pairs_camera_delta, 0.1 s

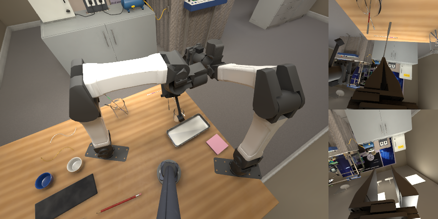R 108 -272 723, -60 -55 58, -80 47 -37, 40. L 17 -71 588, -16 -21 97, -98 16 -12, 1. Camera 1453, 0 -56 -83

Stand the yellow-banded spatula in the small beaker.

R: position x=+0 y=+0 z=+0 | L: position x=+18 y=+1 z=-4 rotation rx=+7.3 ry=+0.3 rz=+2.1 grip=-1
